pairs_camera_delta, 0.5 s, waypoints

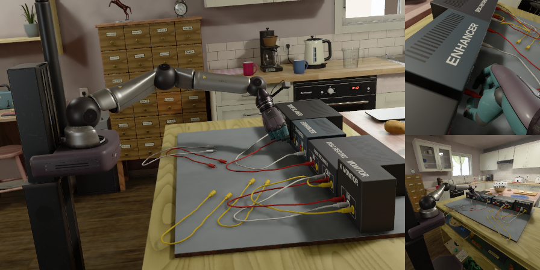R 315 22 1650, 46 82 33, 3 36 -93, 10, tips 17 29 107, 18 64 108, 7 44 68, -10 41 61, -22 39 54. Base. Camera 547, -8 -96 -28

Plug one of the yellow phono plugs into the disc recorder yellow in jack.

position x=-26 y=-18 z=-9 rotation rx=-0.1 ry=-0.5 rz=-0.1 grip=+1 thumb thumb_x=+0 thumb_y=-1 thumb_z=+0 index index_x=-1 index_y=+1 index_z=+0 middle middle_x=-1 middle_y=+0 middle_z=+5 ring ring_x=+0 ring_y=+0 ring_z=+3 little little_x=+0 little_y=+0 little_z=+3 | base forward=+0 left=+0 turn_left=+0.0
